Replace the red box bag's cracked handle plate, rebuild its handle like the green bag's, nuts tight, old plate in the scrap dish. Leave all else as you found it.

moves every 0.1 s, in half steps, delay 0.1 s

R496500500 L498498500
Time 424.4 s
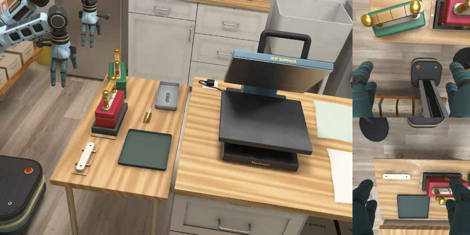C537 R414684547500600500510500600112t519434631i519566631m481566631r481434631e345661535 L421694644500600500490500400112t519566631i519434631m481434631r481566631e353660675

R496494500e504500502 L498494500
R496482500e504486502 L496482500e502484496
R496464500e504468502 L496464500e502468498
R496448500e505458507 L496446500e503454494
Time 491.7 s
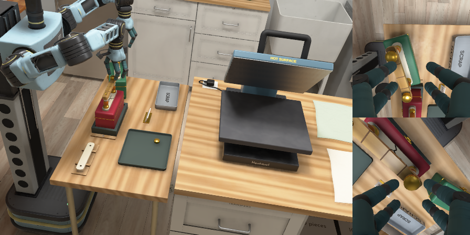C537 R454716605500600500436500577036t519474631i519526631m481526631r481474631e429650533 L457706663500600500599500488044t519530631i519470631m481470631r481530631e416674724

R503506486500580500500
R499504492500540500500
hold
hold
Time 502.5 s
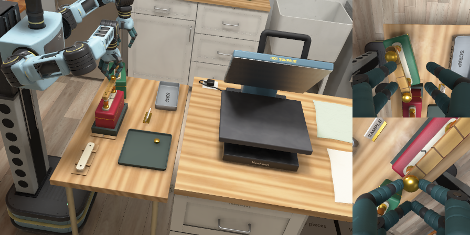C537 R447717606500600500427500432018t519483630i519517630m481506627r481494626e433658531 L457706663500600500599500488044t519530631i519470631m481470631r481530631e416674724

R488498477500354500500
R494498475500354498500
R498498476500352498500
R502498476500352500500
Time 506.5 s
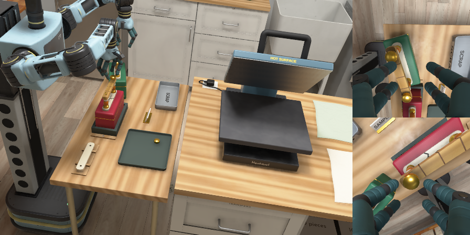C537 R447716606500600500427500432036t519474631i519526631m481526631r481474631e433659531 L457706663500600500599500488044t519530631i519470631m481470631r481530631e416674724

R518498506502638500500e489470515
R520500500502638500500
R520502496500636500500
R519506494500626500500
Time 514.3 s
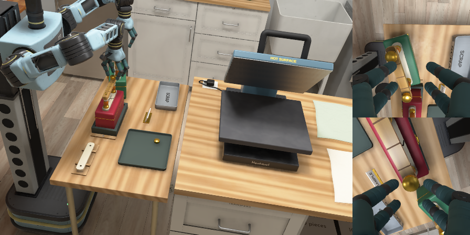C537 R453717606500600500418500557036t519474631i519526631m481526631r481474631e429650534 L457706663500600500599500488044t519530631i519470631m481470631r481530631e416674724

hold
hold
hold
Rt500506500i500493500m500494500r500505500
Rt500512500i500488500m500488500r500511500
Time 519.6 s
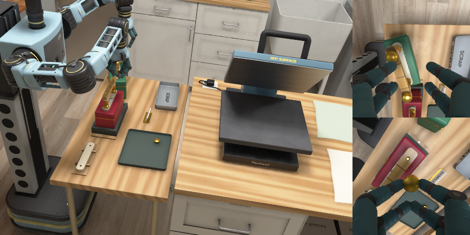C537 R460708591500600500587500549018t519483630i519517631m481505627r481494627e433670522 L457706663500600500599500488044t519530631i519470631m481470631r481530631e416674724

R547538430500594500500
R542556436498594500500e484520460
R540568439498596500500e485524464
R540572441500596500500e487526469
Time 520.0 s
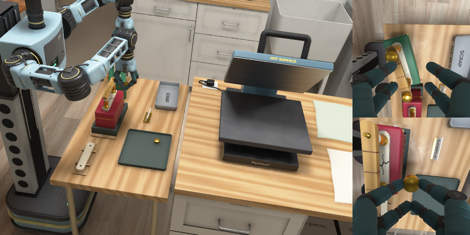C537 R467713580499600500600501501018t519483630i519517631m481505627r481494627e430672515 L457706663500600500599500488044t519530631i519470631m481470631r481530631e416674724

R539574445500596498500e488524475
R539576447500596498500e492526481
R541574450498596498500
R543574452500596500500
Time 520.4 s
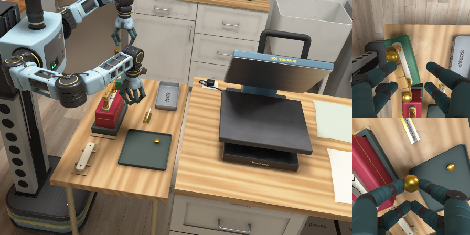C537 R476728570500600500580500440018t519483630i519517631m481505627r481494627e428676510 L457706663500600500599500488044t519530631i519470631m481470631r481530631e416675724

R545574452500596500500
R546574454500596498500
R548574456498594498500
R548576458498590498500
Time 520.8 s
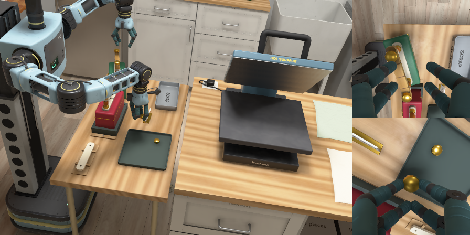C537 R483740563499600500540501408018t519483630i519517631m481505627r481494627e428682509 L457706663500600500599500488044t519530631i519470631m481470631r481530631e416675724

R539582466500574498500
R528586477500554498500t499515495i501474488
R515578487500530498500
R505562494
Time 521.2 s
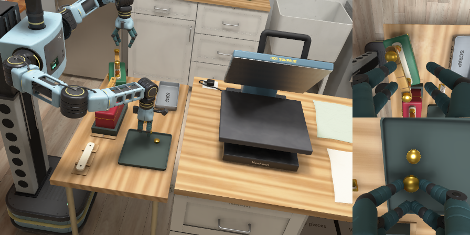C537 R491756556499600500491500400018t519483630i519517631m481505627r481494627e430688511 L457706663500600500599500488044t519530631i519470631m481470631r481530631e416675724

R500542498
R498528500
hold
R498506500
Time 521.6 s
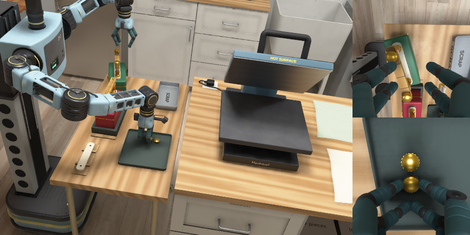C537 R491764556500600500488500401018t518483631i519517631m481505627r481494627e430692512 L457706663500600500599500488044t519530631i519470631m481470631r481530631e416675724

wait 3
Rt500512496i500480492m500492496r500509496
Rt500504499i500493498m500497499r500503499
Rt500499500i500501500m500501500r500499500
Rt500497500i500503500m500503500r500497500
Rt500495500i500505500m500505500r500495500
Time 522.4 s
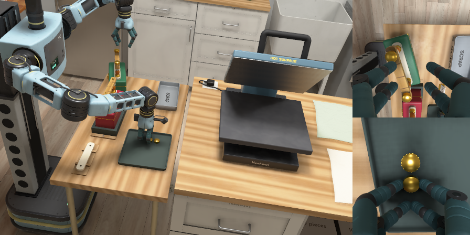C537 R491764556500600500488500401021t518481631i519519632m481506627r481492627e430693512 L457706663500600500599500488044t519530631i519470631m481470631r481530631e416675724

Rt500491500i500508499m500515502r500487502
Rt500494500i500506500m500516503r500486503
Rm500514503r500488503
Ri500501500r500492502
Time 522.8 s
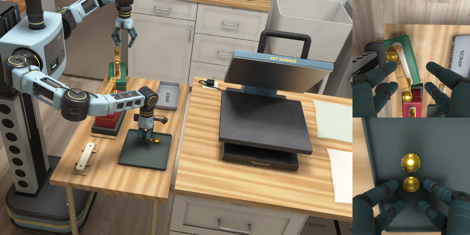C537 R491764556500600500488500401036t518474631i519526631m481519629r481480629e430693512 L457706663500600500599500488044t519530631i519470631m481470631r481530631e416675724

Rm500505501
R498498500t501500500
R498488500
R498474500
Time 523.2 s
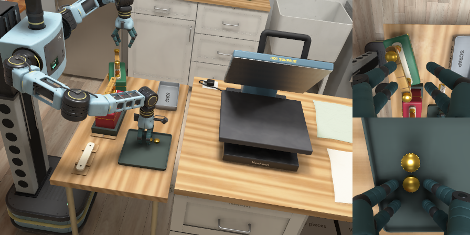C537 R491764556500600500488500401036t518474631i519526631m481525631r481475631e430693512 L457706663500600500599500488044t519530631i519470631m481470631r481530631e416675724

R496448502500502500500r500499500
R494426503500508500500
R485416513500518500500
R476416522500530500500
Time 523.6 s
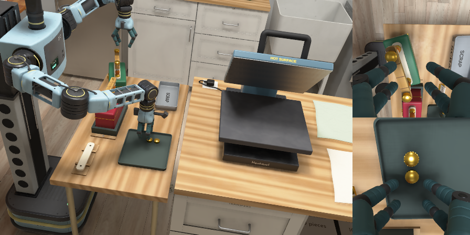C537 R491755556500600500486500401036t519474631i519526631m481526631r481474631e430690511 L457706663500600500599500488044t519530631i519470631m481470631r481530631e416675724

R469426529500540500500
R467434533500544502500
R467440533500546502500
R467442531500546502500
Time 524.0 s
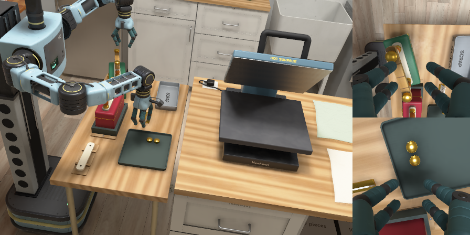C537 R487743561501600500467500406036t519474631i519526631m481526631r481474631e429684510 L457706663500600500599500488044t519530631i519470631m481470631r481530631e416675724

R467442533500546500500e500466504
R467440533500544500500e501468506
R465442533500544500500e501472506
R465442533502546502500e503472510
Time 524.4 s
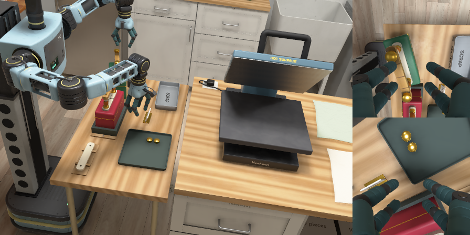C537 R481732567501600500439500420036t519474631i519526631m481526631r481474631e429679510 L457706663500600500599500488044t519530631i519470631m481470631r481530631e416675724

R467442533502546502500e503470512
R467442533500546502500e503474512
R467442533500546500500e503476512
R465444531500546500500e503474514
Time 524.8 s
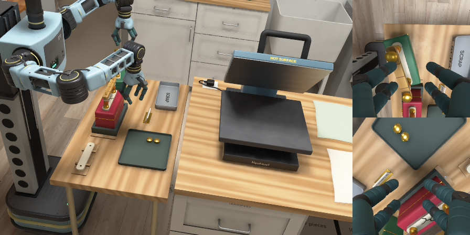C537 R475722573500600500420500440036t519474631i519526631m481526631r481474631e429674512 L457706663500600500599500488044t519530631i519470631m481470631r481530631e416674724

R461448530500544500500e501474512
R457454528500544502500e499474510
R451464526500544502500
R446472523502546502500
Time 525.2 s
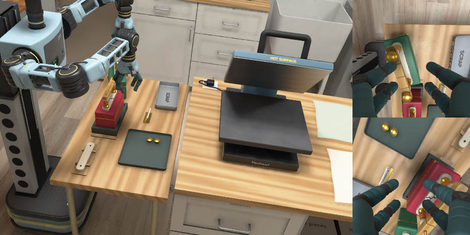C537 R469713579500600500407500464036t519474631i519526631m481526631r481474631e429669514 L457706663500600500599500488044t519530631i519470631m481470631r481530631e416674724

R440480520502546500500
R434488518500546500500
R430494516500546500500
R430498514500544502500
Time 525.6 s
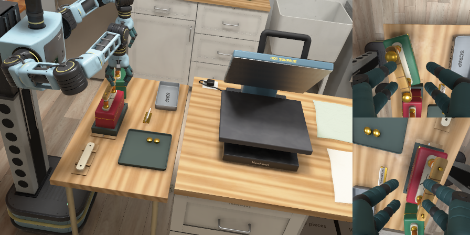C537 R458710583501600500400501491036t519474631i519526631m481526631r481474631e428666513 L457706663500600500599500488044t519530631i519470631m481470631r481530631e416674724

R441498511502536502500
R455500508502526502500
R474500504
R488500501500506502500
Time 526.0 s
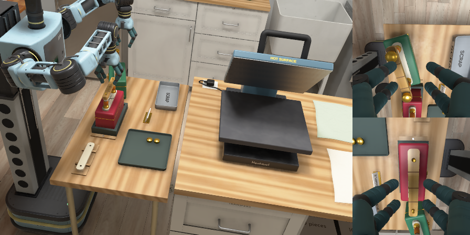C537 R449710585500600500401500510036t519474631i519526631m481526631r481474631e427664512 L457706663500600500599500488044t519530631i519470631m481470631r481530631e416674724

hold
hold
hold
R498510502
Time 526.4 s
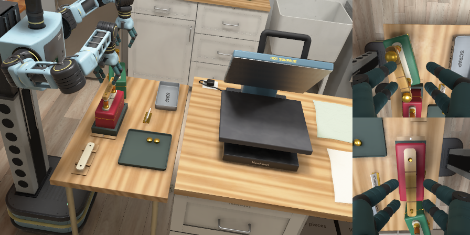C537 R448710585500600500401500513036t519474631i519526631m481526631r481474631e427664512 L457706663500600500599500488044t519530631i519470631m481470631r481530631e416674724

R497522508
R499540512500498498500
R499552514
R499550510
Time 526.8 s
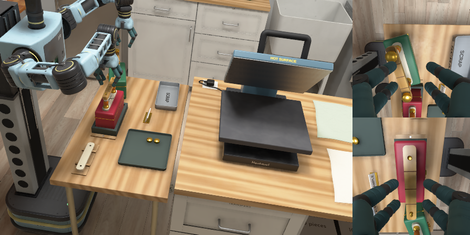C537 R448713586500600500401500513036t519474631i519526631m481526631r481474631e428665513 L457706663500600500599500488044t519530631i519470631m481470631r481530631e416674724

R498538504
R498522500
hold
hold
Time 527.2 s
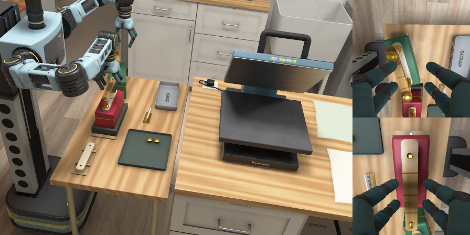C537 R448721588500600500401500512036t519474631i519526631m481526631r481474631e429668514 L457706663500600500599500488044t519530631i519470631m481470631r481530631e416674724

Rt500506500i500494500m500495500r500506500
Rt500512500i500488500m500489500r500512500
Rt500507500i500494500m500494500r500506500
Rt500504499i500493498m500493499r500507499
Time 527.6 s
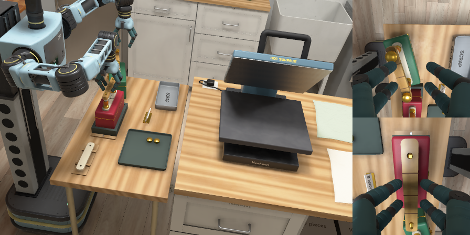C537 R448721588500600500401500512026t519479631i519521631m481522631r481479631e429668514 L457706663500600500599500488044t519530631i519470631m481470631r481530631e416674724

Rt500508497i500486495m500487496r500513496
Rt500513495i500480492m500480492r500520492
hold
R498488498i500483493
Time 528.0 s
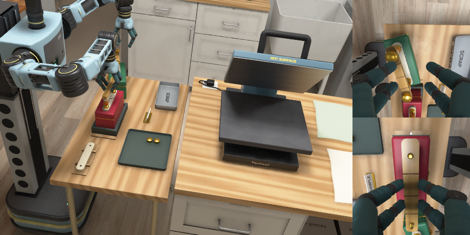C537 R448721588500600500401500512016t519483630i519516630m481516630r481484631e429668514 L457706663500600500599500488044t519530631i519470631m481470631r481530631e416674724

R498478498
R496462500
R498454498
R509452493
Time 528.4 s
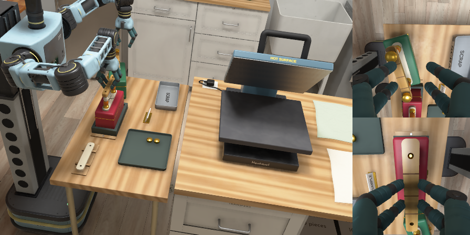C537 R448717588500600500401500512016t519484630i519516630m481516630r481484631e429667514 L457706663500600500599500488044t519530631i519470631m481470631r481530631e416674724

R523460486
R547476474
R566494460500502500500
R574520443
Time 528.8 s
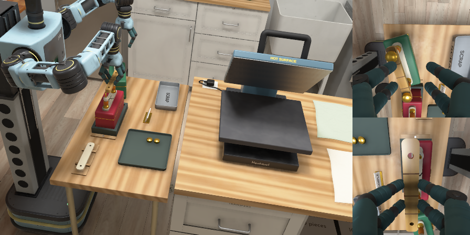C537 R452711586500600500401500512016t519484630i519516630m481516630r481484631e428665514 L457706663500600500599500488044t519530631i519470631m481470631r481530631e416674724

R569544430
R556566421e484534460
R544582416e478536456
R538590413
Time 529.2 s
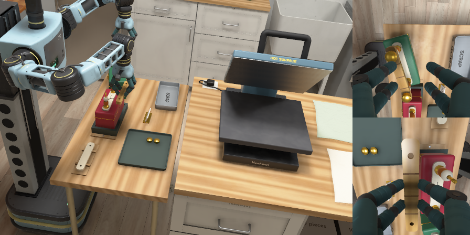C537 R466719573500600500401499513016t519484630i519516630m481516630r481484631e426669509 L457706663500600500599500488044t519530631i519470631m481470631r481530631e416674724

R536592413500498498500
R536590415
R534592415
R534592417
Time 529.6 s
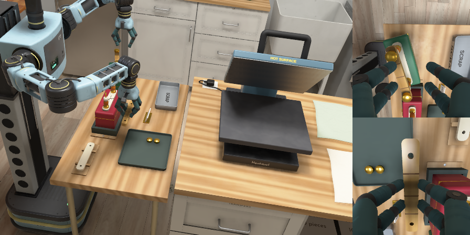C537 R473735559500600501401500512016t519484630i519516630m481516630r481484631e422676502 L457706663500600500599500488044t519530631i519470631m481470631r481530631e416675724

R532594421
R524596438498500500500
R516596457
R508584479
